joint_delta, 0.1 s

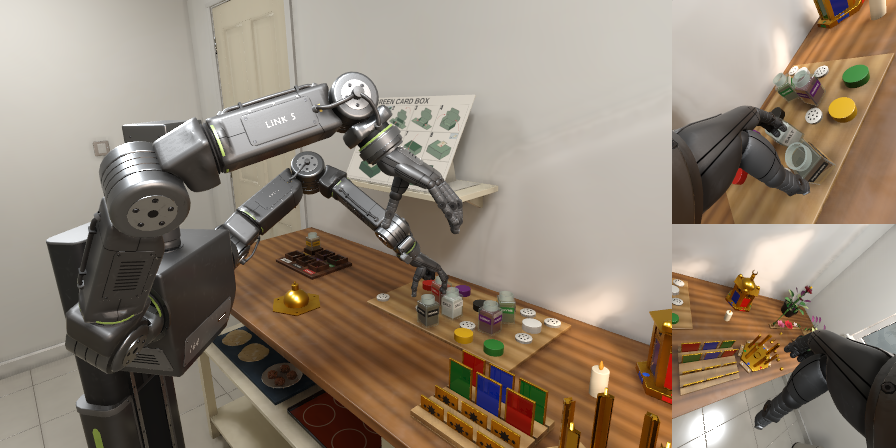R joints 151 15 -130 66 126 -73 37, 568 -107 1299, 0 0 -100, 100 0 0, 81, tips 13 -10 103, 18 89 104, 3 90 105, -11 90 102, -24 88 86. L joints -41 134 21 101 77 -43 80, 571 364 966, -1 0 -100, -90 -43 0, 70, tips 12 2 105, 20 -80 105, 5 -81 105, -8 -33 56, -18 -33 50. Torso joints 672. Base. Camera 597 -741 1491, -23 93 -29, 97 22 -5

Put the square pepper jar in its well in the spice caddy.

L488501500501485507516493t500495500i500506500m500506500r500500500l500500499 B500500500
